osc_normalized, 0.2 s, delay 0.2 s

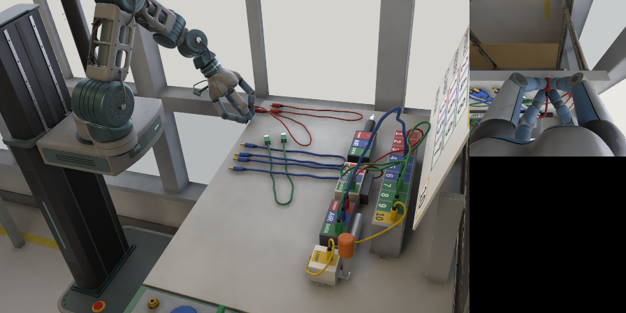R 419 215 885, 54 0 -84, 59 71 38, 11, tips 0 -17 156, 17 0 156, 0 13 155, -13 0 155. Base. Camera 938 -900 1634, -37 72 -59, 92 38 -12

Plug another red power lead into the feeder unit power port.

[0.126, -0.001, 0.103, -0.004, -0.049, 0.003, 1.00, 0.000, 0.013, -0.006, -0.014, 0.000, -0.007, 0.000, -0.014, -0.007, 0.013, 0.000, -0.007, 0.000, 0.000, 0.000]
